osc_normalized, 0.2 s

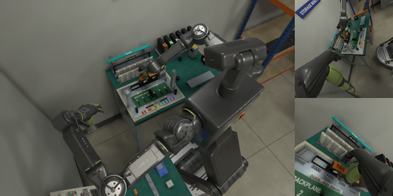R 544 14 60, 1 1 -100, 99 -16 1, 39, tips 15 20 124, 24 73 125, 7 74 125, -10 41 64, -22 40 58. L 346 447 270, -1 -1 -100, -49 87 -1, 96, tips 15 12 123, 21 -106 124, 4 -106 125, -13 -107 122, -28 -104 102. Base. Camera -139 502 1136, 42 -31 -85, -63 -78 -2

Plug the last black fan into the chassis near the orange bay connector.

[-0.028, -0.098, 0.188, 0.000, 0.001, -0.098, 0.20, 0.000, 0.000, 0.000, 0.000, 0.000, 0.000, 0.000, 0.000, 0.000, 0.000, 0.000, 0.000, 0.000, 0.000, 0.000, 0.000, 0.000, 0.000, 0.000, 0.000, 0.000, -1.00, 0.000, 0.000, 0.000, 0.000, 0.000, 0.000, 0.000, 0.000, 0.000, 0.000, 0.000, 0.000, 0.000, 0.000, 0.000, 0.000, 0.000, 0.000]
